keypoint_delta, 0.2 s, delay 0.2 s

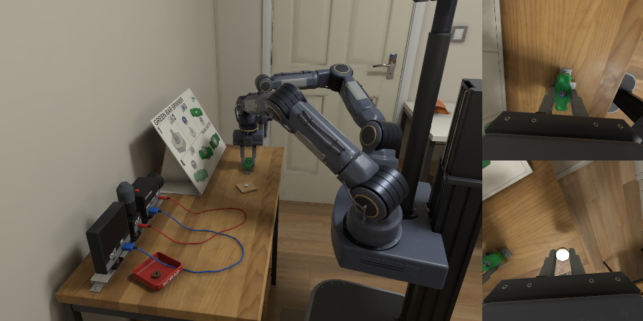R 86 564 1418, -1 100 0, 47 0 88, 25. L 19 594 1237, 0 100 0, 100 0 -7, 30. Base. Camera 631, -1 43 90, 100 1 0

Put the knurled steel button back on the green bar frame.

R500500500511500522488500478 L500501500512500499488500501 B500500500
